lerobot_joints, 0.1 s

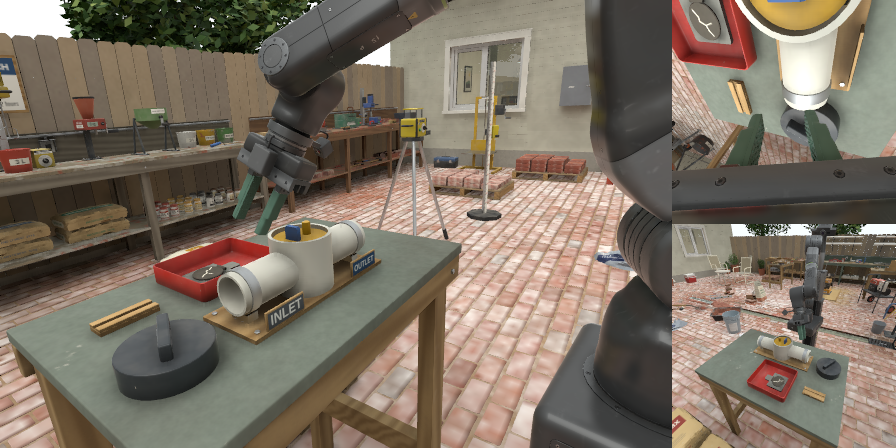R joints -24 27 87 19 41 92, 570 209 168, 32 37 -87, -92 -11 -38, 40. Torso joints 446. Base. Camera 71 542 332, 66 -69 -29, -73 -68 -5
{"j1.pos": -23.8, "j2.pos": 27.0, "j3.pos": 86.5, "j4.pos": 18.6, "j5.pos": 41.4, "j6.pos": 92.1, "grip.pos": 37, "t1.pos": 446.3, "forward.pos": 0.0, "left.pos": 0.0, "turn_left.pos": 0.0}

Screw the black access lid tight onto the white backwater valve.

{"j1.pos": -31.8, "j2.pos": 32.9, "j3.pos": 79.3, "j4.pos": 7.3, "j5.pos": 50.6, "j6.pos": 86.0, "grip.pos": 37, "t1.pos": 446.3, "forward.pos": 0.0, "left.pos": 0.1, "turn_left.pos": 0.0}
